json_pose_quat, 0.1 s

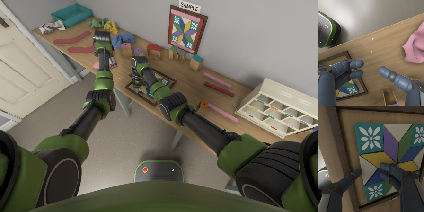R 656 113 38, 24 -17 -96, 77 -56 29, 41, tips 0 -30 146, 12 28 146, -12 28 146. L 787 326 146, 0 0 -100, 88 48 0, 30, tips 0 24 130, 12 -23 130, -12 -23 130. Base. Head 0 60. Camera 103 2 746, 50 0 -87, 0 -100 0
{"right": {"position": [0.656, 0.113, 0.038], "rotation": [0.129, 0.882, 0.448, 0.068], "gripper": 0.041, "thumb": [0.000, -0.030, 0.146], "index": [0.012, 0.028, 0.146], "middle": [-0.012, 0.028, 0.146]}, "left": {"position": [0.787, 0.326, 0.146], "rotation": [0.001, 0.509, 0.861, -0.002], "gripper": 0.030, "thumb": [0.000, 0.024, 0.130], "index": [0.012, -0.023, 0.130], "middle": [-0.012, -0.023, 0.130]}, "base": [0.000, 0.000, 0.000], "head": [0.000, 1.046]}

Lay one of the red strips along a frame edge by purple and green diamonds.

{"right": {"position": [0.652, 0.112, 0.059], "rotation": [0.129, 0.876, 0.460, 0.069], "middle": [-0.012, 0.027, 0.146]}, "left": {"position": [0.786, 0.326, 0.147], "gripper": 0.029, "thumb": [0.000, 0.023, 0.129], "index": [0.012, -0.022, 0.130]}, "head": [0.003, 1.046]}
